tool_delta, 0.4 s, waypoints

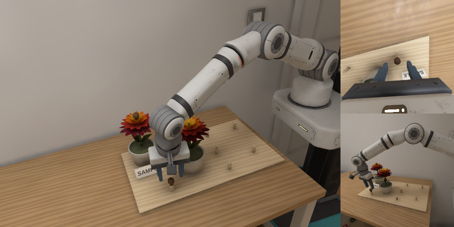R -44 564 551, -3 99 17, -98 0 -18, 52. Camera 1449, -4 53 85, 100 8 0

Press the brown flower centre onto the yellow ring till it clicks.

R501501518500500500482
